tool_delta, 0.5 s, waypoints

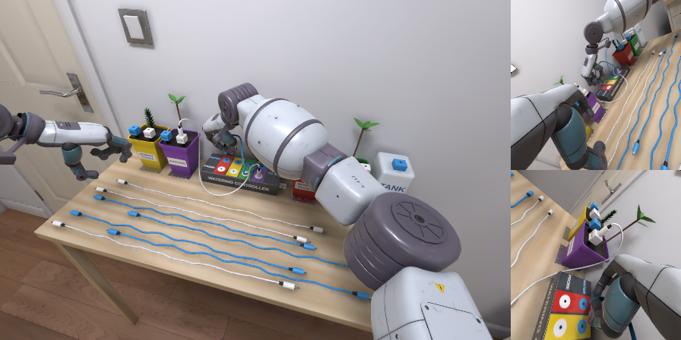R -94 476 671, 19 95 23, -77 0 63, 2, tips 25 40 133, 27 67 138, 9 57 82. L -375 410 483, 7 98 17, -74 17 -65, 35, tips 23 -19 140, 23 -96 141, 8 -54 93. Base. Camera 578, 1 65 76, 100 -2 0

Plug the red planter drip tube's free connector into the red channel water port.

R499504519500499501498t502524487i505476482m500499497 L501500497503494505499t500500500i500500500m500500499 B500500500
